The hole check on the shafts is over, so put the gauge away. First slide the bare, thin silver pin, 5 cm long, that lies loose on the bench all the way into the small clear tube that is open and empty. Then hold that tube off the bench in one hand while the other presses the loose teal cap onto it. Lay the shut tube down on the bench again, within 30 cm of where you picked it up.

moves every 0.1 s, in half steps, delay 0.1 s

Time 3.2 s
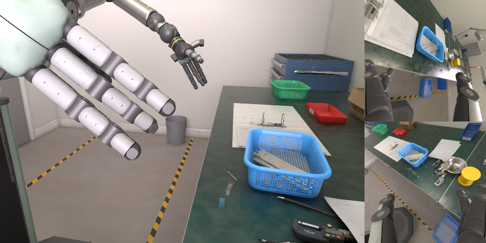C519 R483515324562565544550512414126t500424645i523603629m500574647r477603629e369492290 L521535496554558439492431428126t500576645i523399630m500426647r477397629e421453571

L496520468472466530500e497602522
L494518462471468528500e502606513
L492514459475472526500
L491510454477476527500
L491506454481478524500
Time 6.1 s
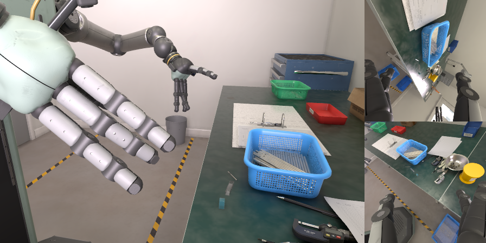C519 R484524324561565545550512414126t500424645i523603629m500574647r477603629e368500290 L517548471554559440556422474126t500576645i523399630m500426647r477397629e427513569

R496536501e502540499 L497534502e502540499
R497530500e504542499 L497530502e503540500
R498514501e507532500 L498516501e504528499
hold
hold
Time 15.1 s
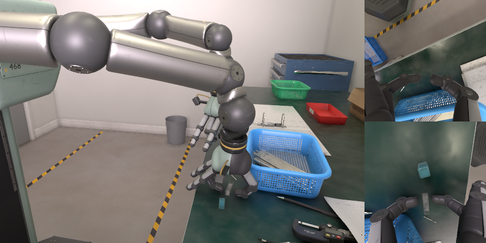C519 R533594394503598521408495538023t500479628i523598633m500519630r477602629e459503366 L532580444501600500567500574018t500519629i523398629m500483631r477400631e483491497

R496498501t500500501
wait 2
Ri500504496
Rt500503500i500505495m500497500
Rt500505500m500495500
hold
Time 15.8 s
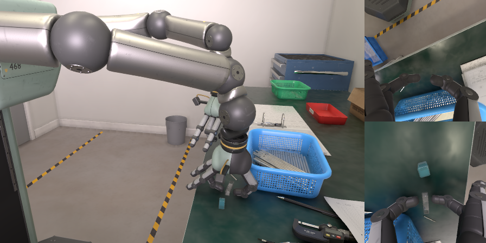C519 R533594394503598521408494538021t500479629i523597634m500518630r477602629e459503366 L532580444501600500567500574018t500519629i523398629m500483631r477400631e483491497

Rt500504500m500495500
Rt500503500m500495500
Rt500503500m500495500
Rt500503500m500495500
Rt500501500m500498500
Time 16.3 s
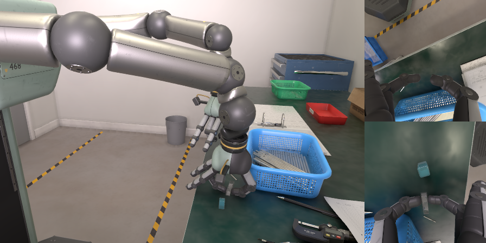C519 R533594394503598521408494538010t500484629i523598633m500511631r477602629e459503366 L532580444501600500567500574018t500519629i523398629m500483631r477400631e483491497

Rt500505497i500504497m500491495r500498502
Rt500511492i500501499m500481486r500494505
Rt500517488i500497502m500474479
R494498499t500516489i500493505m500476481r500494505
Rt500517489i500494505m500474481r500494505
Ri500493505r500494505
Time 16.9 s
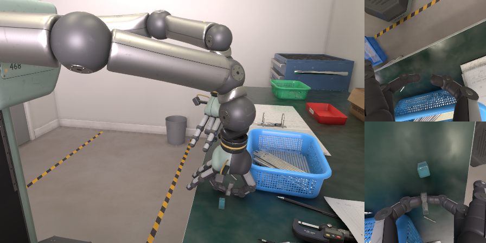C519 R533594394503598521408494538006t500486628i523596635m500510630r477597634e459503366 L532580444501600500567500574018t500519629i523398629m500483631r477400631e483491497

Ri500493504r500493505
hold
Ri500494504m500474479
Ri500493504r500498501
R494492499r500498501
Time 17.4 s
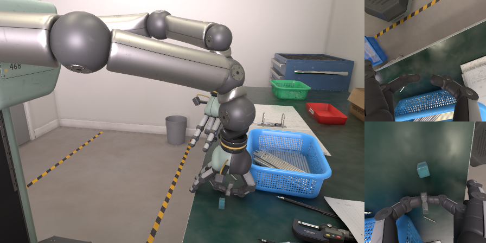C519 R533594394503598521408494538006t500486629i523588640m500509630r477589640e459503366 L532580444501600500567500574018t500519629i523398629m500483631r477400631e483491497

R494482499i500495502r500497501
R490472500505498496500i500495502r500496502 Le500494490
R481462501516490491500i500495502r500496502
R470454502523482488500i500495502r500495503
R460456507527478485500
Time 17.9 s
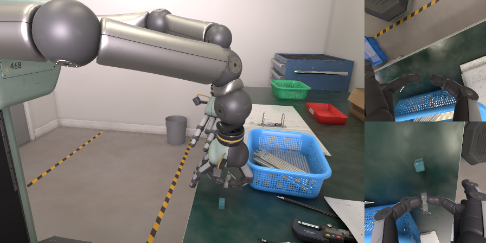C519 R531587395506596528406496533006t500486629i523580644m500509630r477584642e457499356 L532580444501600500567500574018t500519629i523398629m500483631r477400631e483490496

R457458512528478484500
R454462511528480484500
R454464511527482483500 L501500484
R454466511526482481500 L508504450e500492428
R452466513526482481500 L512512419e494488390
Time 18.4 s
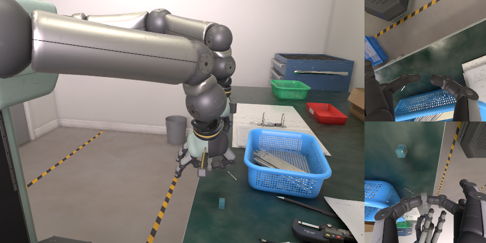C519 R519577399513584552401506514006t500486629i523578645m500509630r477580645e445499329 L532580441500600500567500574018t500519629i523398629m500483631r477400631e483490495

R452468513526482481500 L519520404500500500500e485508365
R452468513525484479500 L518532413
R453468514523486478500 L512540439
R451468518525486477500 L505540466
R451470518525486477500 L500520490
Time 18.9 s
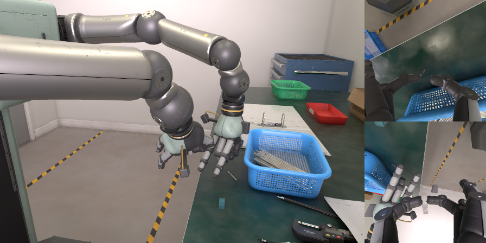C519 R507568402519568571403524503006t500486629i523578645m500509630r477580645e431505312 L537588420500600500567500574018t500519629i523398629m500483631r477400631e479494465

R451470518524486475500 L498504501
R452470515524486475500
R453472514524488475500
R452472515524490472500
R451470518524492472500
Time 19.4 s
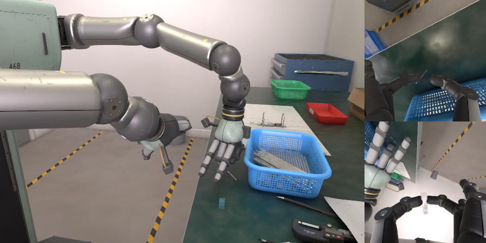C519 R494560406523545586411546499006t500486629i523577645m500509630r477580645e416511302 L537590419500600500567500574018t500519629i523398629m500483631r477400631e478497462

R451470518523492473500
R453472517522494472500
R453472517523494471500
R453472517523496473500e470516492
R454472519523498473500
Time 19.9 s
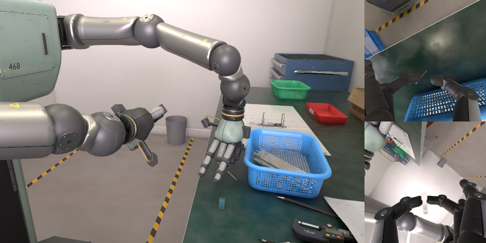C519 R482551411526520595427568506006t500486629i523577645m500509630r477580645e403517297 L537590419500600500567500574018t500519629i523398629m500483631r477400631e478497462

R463478514518498477500
R480490507
R495496504
hold
hold
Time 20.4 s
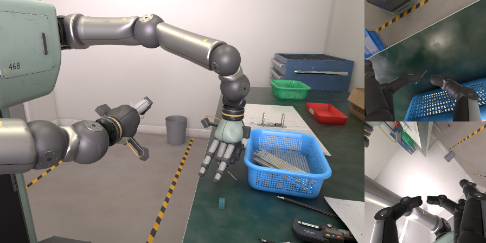C519 R476548413526507596435575512006t500486629i523577645m500509630r477580645e398520296 L537590419500600500567500574018t500519629i523398629m500483631r477400631e478497462

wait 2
R498498504 L495496504
R496496505
L495498504
R498498501
hold
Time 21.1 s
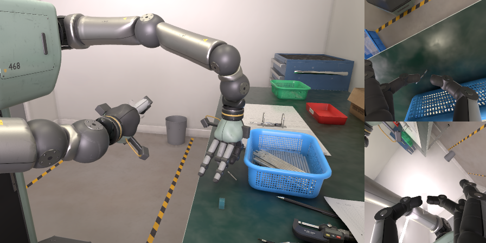C519 R476547413526507596435575512006t500486629i523577645m500509630r477580645e398520296 L537590419500600500567500574018t500519629i523398629m500483631r477400631e478497462

hold
L498500501
L500504500
L500508500500502500500
L500508500
L499508498
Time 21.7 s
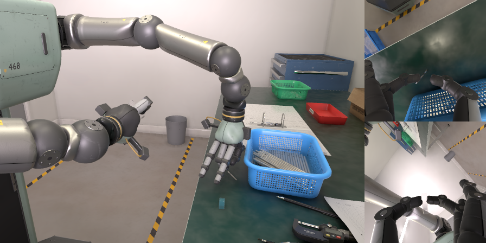C519 R476547413526507596435575512006t500486629i523577645m500509630r477580645e398520296 L538591419500600500567500574018t500519629i523398629m500483631r477400631e477498460

L500508500500502500500
L498508501
L497508502
L495508504
L495506504
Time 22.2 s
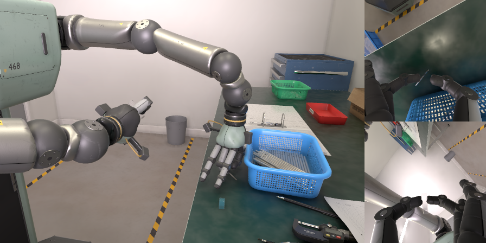C519 R476547413526507596435575512006t500486629i523577645m500509630r477580645e398520296 L538594418500600500568500573018t500519629i523398629m500483631r477400631e476501457

L495504504
L495504504
hold
L496502505
L496502505
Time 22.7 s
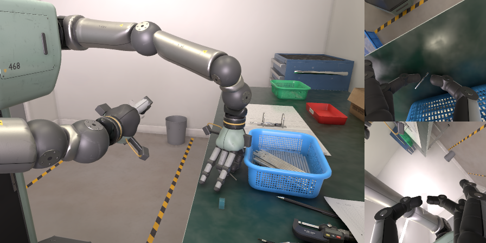C519 R476547413526507596435575512006t500486629i523577645m500509630r477580645e398520296 L538595418500600500568500573018t500519629i523398629m500483631r477400631e476503457

L495504504
L495504504
L495498504
Lt500500501
hold
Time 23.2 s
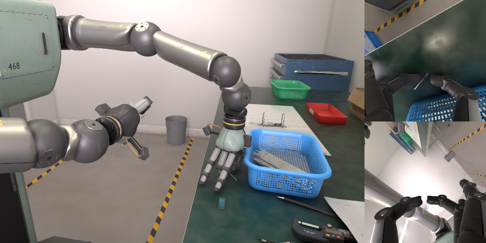C519 R476547413526507596435575512006t500486629i523577645m500509630r477580645e398520296 L538596418500600500568500573017t500518628i523398629m500483630r477400631e476503457

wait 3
Lt500498500m500503500r500498498
Lt500495500m500505500
Lm500505500
Lm500505500
Lt500497500m500505500r500497497
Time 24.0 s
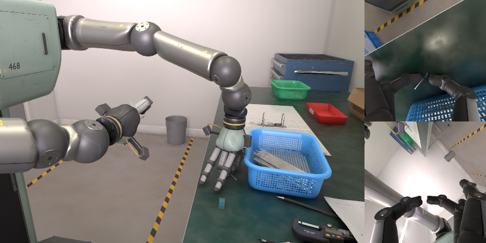C519 R476547413526507596435575512006t500486629i523577645m500509630r477580645e398520296 L538596418500600500568500573010t500515629i523398629m500487631r477400632e476503457

L497500502t500497500m500505500
Lt500496500m500505500
L495500504t500496500m500505500
Lt500496500
L495502504t500496500
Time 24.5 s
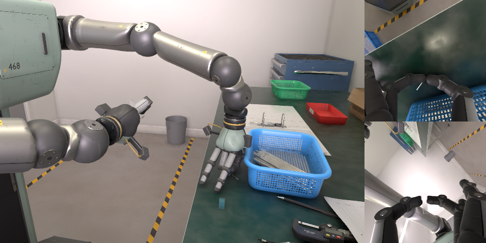C519 R476547413526507596435575512006t500486629i523577645m500509630r477580645e398520296 L538596418500600500568500573000t500511629i523398629m500494631r477401632e475503456

Lt500501500m500501500
L495500504t500499499i500501501m500504498r500498498
Lt500498498i500506505m500506497r500501501
Lm500505497r500504503
Li500506505m500505497r500505504
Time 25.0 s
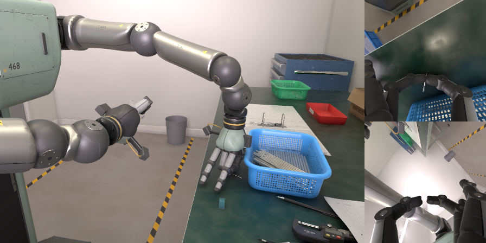C519 R476547413526507596435575512006t500486629i523577645m500509630r477580645e398520296 L538596418500600500568500573000t500510629i523399630m500495631r477401633e476503456

L496502505i500506505r500506505
L496502505
Li500506505r500506505
hold
hold
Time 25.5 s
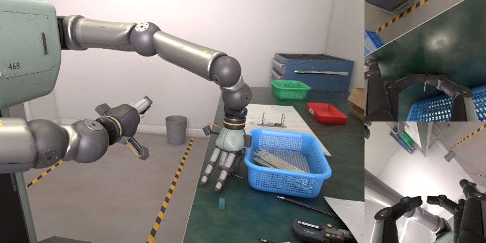C519 R476547413526507596435575512006t500486629i523577645m500509630r477580645e398520296 L538596418499600499569501573000t500510629i523404635m500496630r477404635e476503456

L496492505502500499500
L498486507
L499482506
L495474504
L487448509
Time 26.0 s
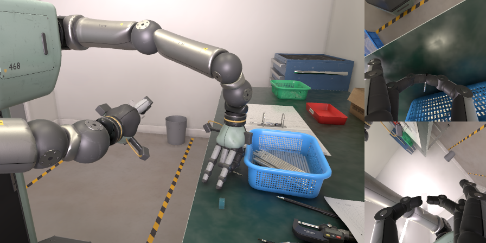C519 R476548413526507596435575512006t500486629i523577645m500509630r477580645e398520296 L538593418499600500569501573000t500510629i523408638m500496630r477408638e476501457

L478424521
L467408526
L456406528500500500500e507414574
L446404527e495400568
L437414526501498504500e489418555
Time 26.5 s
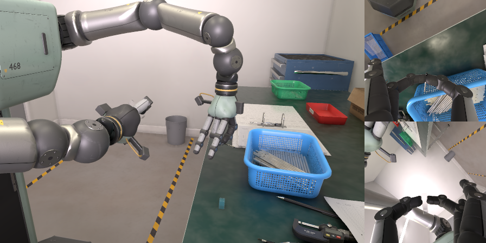C519 R476547413526507596435575512006t500486629i523577645m500509630r477580645e398520296 L531572423501600500568500573000t500510629i523408638m500496630r477408638e480483474

L441428521497494517500e487442529
L450442517496490528500e487460499
L455450513496486535500e486466481
L455454510497486537500e485474473
L452458508497486537500e487480472
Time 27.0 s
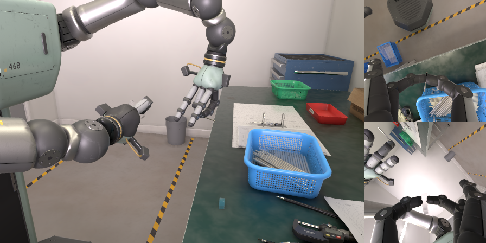C519 R476547413526507596435575512006t500486629i523577645m500509630r477580645e398520296 L517555428481598497560515578000t500510629i523408638m500496631r477408638e476467482

L449458508498486538500e484480472
L449460508499486536500e485478473
L446462507500486537500e487484472
L444466504500488537500e490492473
L442468503502488536500e492492479
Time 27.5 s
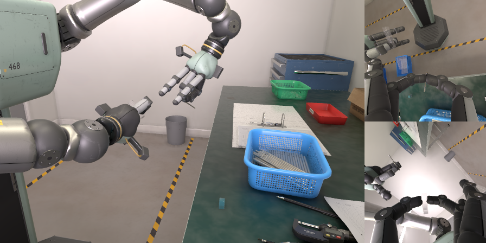C519 R476547413526507596435575512006t500486629i523577645m500509630r477580645e398520296 L503544429450586491541533585000t500510629i523408638m500496630r477408638e472460477

L440470502503488538500e493494483
L440472502504490536500e496494495
L432472498504492529500e499490523
L418470496503494520500e506492555
L407472491500498510500e513506582
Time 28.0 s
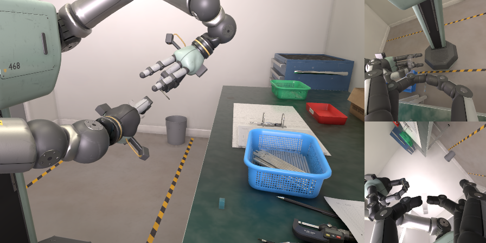C519 R476547413526507596435575512006t500486629i523577645m500509630r477580645e398520296 L485535428428568488521539590000t500510629i523408638m500496630r477408638e471457478

L401474486e516522593
L405482483e516534580
L421490481e513534555
L447500479e512528526
L469508481
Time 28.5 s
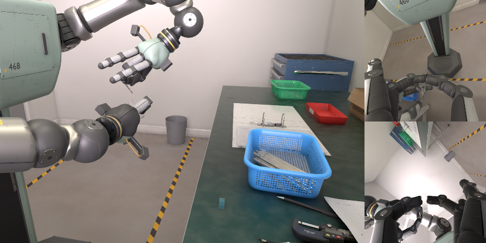C519 R476547413526507596435575512006t500486629i523577645m500509630r477580645e398520296 L462531423426566487520540590000t500510629i523408638m500496630r477408638e474462499

L485506489
hold
hold
hold
hold
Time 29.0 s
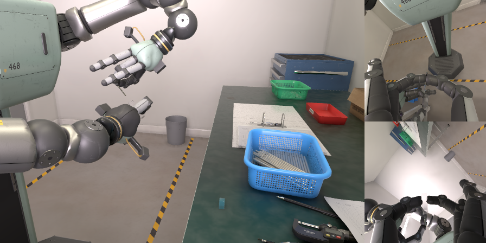C519 R476547413526507596435575512006t500486629i523577645m500509630r477580645e398520296 L459532421426566487520540589000t500510629i523408638m500496630r477408638e476466500

L498500501
L500502500
hold
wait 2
L501504504
L505510506
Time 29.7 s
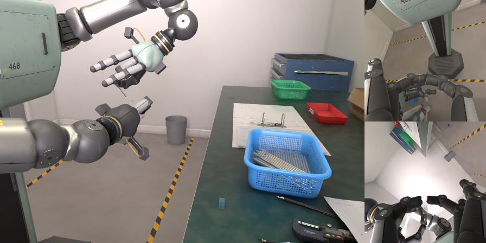C519 R476547413526507596435575512006t500486629i523577645m500509630r477580645e398520296 L460533421426566487520540589000t500510629i523408638m500496630r477408638e476466500

L508514504497502500500
L510512500
L510512497
L511514492
L513516491
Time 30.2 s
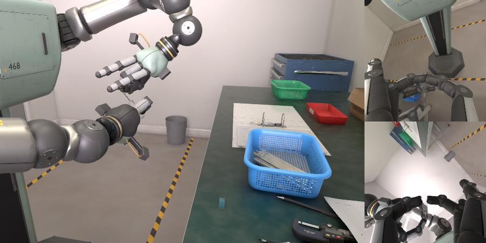C519 R476547413526507596435575512006t500486629i523577645m500509630r477580645e398520296 L463536420426565487521541589000t500510629i523408638m500496630r477408638e476466498

L513514491
L513514491
L511512492
L508508497
hold
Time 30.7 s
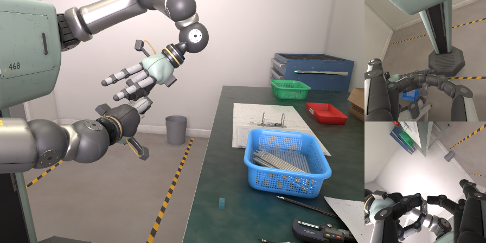C519 R476547413526507596435575512006t500486629i523577645m500509630r477580645e398520296 L467540417426566487521541589000t500510629i523408638m500496630r477408638e477467492

hold
hold
L497498502498500501500
Lm500504498
Lt500499499m500501499
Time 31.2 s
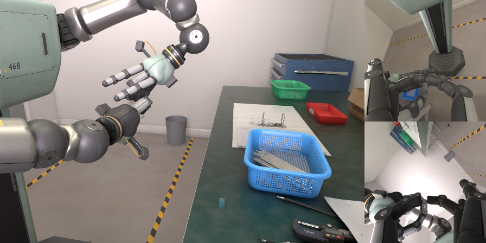C519 R476547413526507596435575512006t500486629i523577645m500509630r477580645e398520296 L467541417425565487521542589000t500510629i523408638m500496630r477408638e477468492

Lt500501500m500499500
hold
Lt500502500m500499500
Lt500502500i500499500m500498500r500499500
Lt500505500i500495496m500493500r500495496
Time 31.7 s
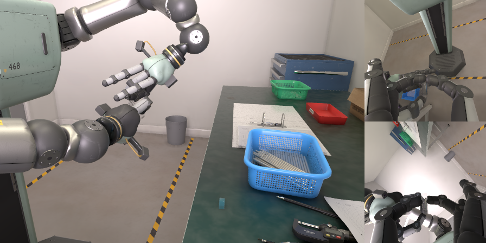C519 R476547413526507596435575512006t500486629i523577645m500509630r477580645e398520296 L467540417425565487520542589000t500511629i523408638m500495631r477408638e477468492

Lt500508500i500494495m500490500r500494495
Lt500511500i500496497m500488500r500492494
Lt500510500i500496497m500490500r500492494
Lt500506500i500496497m500493500r500493494
Lt500502500i500496496
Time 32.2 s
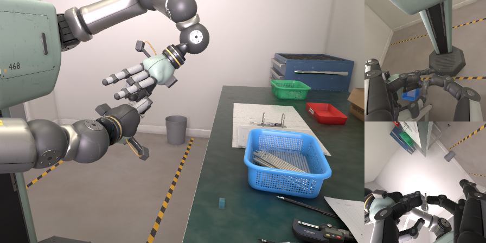C519 R476547413526507596435575512006t500486629i523577645m500509630r477580645e398520296 L467540417425565487520542589022t500522629i523404635m500482630r477402633e477468492

Li500496496r500497497
hold
hold
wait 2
L500496503
L499492506
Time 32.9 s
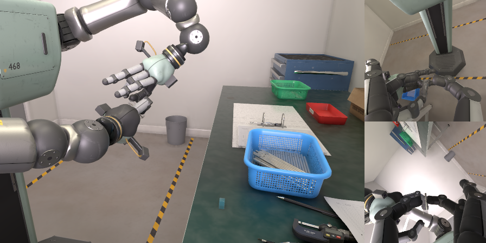C519 R476547413526507596435575512006t500486629i523577645m500509630r477580645e398520296 L467540417425565487520542589026t500523629i523404635m500479631r477398629e477468492

L502482509
L508472511500500497500
L527460510502496486500
L547458503501494474500
L563484484502494466500
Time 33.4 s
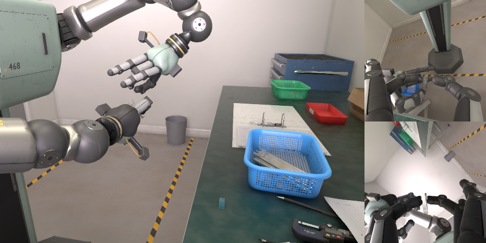C519 R476547413526507596435575512006t500486629i523577645m500509630r477580645e398520296 L472534419430570486521540589026t500523629i523404635m500479631r477398629e475462492

L571518465503492463500
L572540452503492463500
R502500496500502500500 L569550449503492463500
R506500471500512503500 L564556448502490462500
R512500439500524507500 L559560449500490460500e504520462
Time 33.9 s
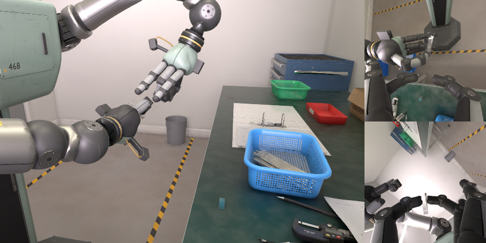C519 R477548410530507595435574515006t500486629i523577645m500509630r477580645e396519295 L494543407462591484527528592026t500523629i523404635m500479631r477398629e473460480

R518500420500532510500 L553562451500492460500
R523502413501534512500 L553568451502490459500
R528504413503534510500 L553570451500490460500
R532506412504536509500 L555576453500490460500
R532504415504536509500 L548574455500490460500
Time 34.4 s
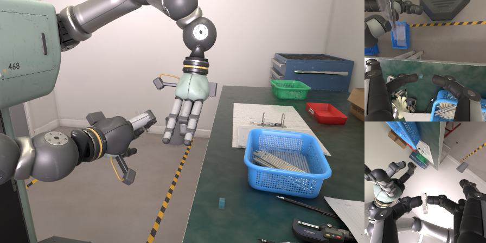C519 R483549389554510584435568534006t500486629i523577645m500509630r477580645e383515291 L508559394494598484528518594026t500523629i523404635m500479631r477398629e474466471

R531504413504538509500 L545580457500490460500
R531504413506536508500 L542584459500492460500
R531506413505536506500 L537584463500492463500
R533506414505536506500 L528578474498492467500
R531504420506536505500 L517562485498494474500
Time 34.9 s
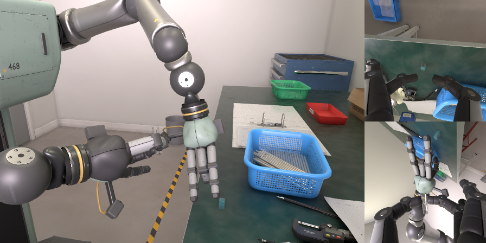C519 R493551364578511561446561558006t500486629i523577645m500509630r477580645e373511290 L521581383529595486525507597026t500523629i523404635m500479631r477398629e473478458

R528502430506532505500 L506536495500496483500e500538483
R521502445505524504500 L500512500e501520494
R510500470503514500500
L497500502
hold
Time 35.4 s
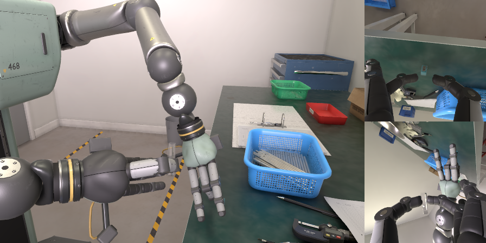C519 R499551348589511544458557571006t500486629i523577645m500509630r477580645e371511290 L523587381539591486523505597026t500523629i523404635m500479631r477398629e473485454

hold
L505506496e501522494
L514514492500502500500e501538492
L515522494
L512522496
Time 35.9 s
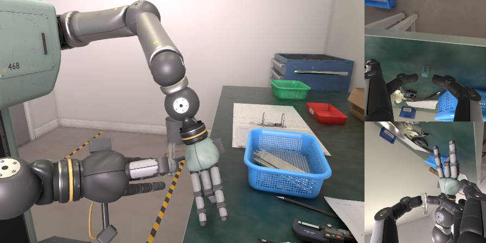C519 R499552349589511544458557571006t500486629i523577645m500509630r477580645e371511290 L525590380538591486524505597026t500523629i523404635m500479631r477398629e474489454

R498496501 L509520498500500500500
L507514500
L503508500
hold
hold
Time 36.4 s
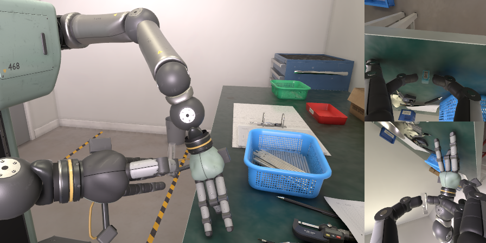C519 R499551348589511544458557571006t500486629i523577645m500509630r477580645e371511290 L527594379538591486524505597026t500523629i523404635m500479631r477398629e473494451

hold
hold
hold
L498496504
hold
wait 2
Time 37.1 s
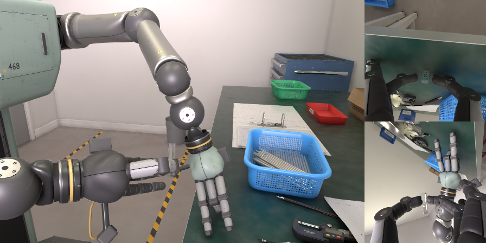C519 R499551348589511544458557571006t500486629i523577645m500509630r477580645e371511290 L527594379538591486524505597026t500523629i523404635m500479631r477398629e473494452

L498498501t500496500i500494494m500503500
Rt500517489m500474478 Lt500494500m500505500
hold
Lm500505500
Lt500497500m500505500
Lm500505500
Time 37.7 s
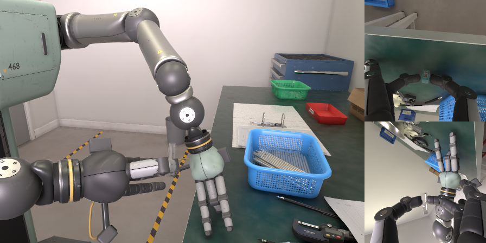C519 R499551348589511544458557571006t500486629i523577645m500509630r477580645e371511290 L527594379538591486524505597015t500517629i523402634m500485631r477398629e473494451

Lt500497500m500505500
Lt500496500m500505500
Lt500495496i500496497m500510494r500502502
Lt500489492i500499499m500519486r500505504
Lt500484488i500503502m500526479r500506505
Li500507505m500525481r500506505
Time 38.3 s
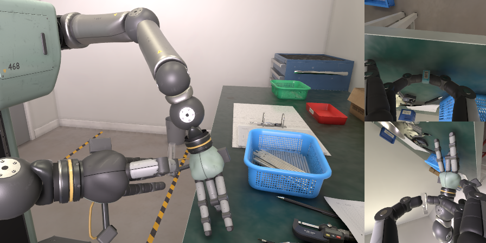C519 R499551348589511544458557571006t500486629i523577645m500509630r477580645e371511290 L527594379538591486524505597008t500515628i523401632m500489630r477399631e473494451

Lt500483489i500506505m500526481r500506505
Li500507505r500507505
Li500507504r500507505
Li500506504r500507504
Li500507504m500527480r500507504
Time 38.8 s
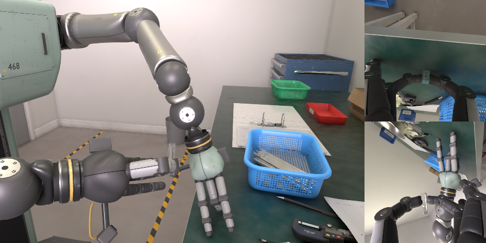C519 R499551348589511544458557571006t500486629i523577645m500509630r477580645e371511290 L527594379538591486524505597007t500514628i523408638m500489630r477409638e473494452

Li500507504r500507504
L500492503r500507504
L498482504
L497464502496496501500i500507504r500504502
L492440499484488502500i500507504
